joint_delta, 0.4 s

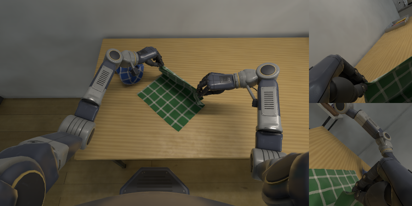R joints 54 33 -42 75 86 -100 -90, 458 -201 927, 11 43 -90, 2 90 44, 0, tips 13 42 124, 22 48 125, 3 50 126, -11 43 120, -27 49 110. L joints 9 40 -28 55 79 -51 -59, 629 -25 927, 16 -52 -84, -54 67 -51, 0, tips 18 -50 123, 22 -58 128, 5 -42 122, -12 -47 121, -27 -48 109. Torso joints 635. Base. Head 0 60. Camera 101 -1 1479, 49 0 -87, 0 -100 0

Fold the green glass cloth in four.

R526421454613392512538500t507537478i496479488m503487492r500500499l500500500 L555461474563430448562500t502469480i496529486m499504497r500500500l500499500 E500500
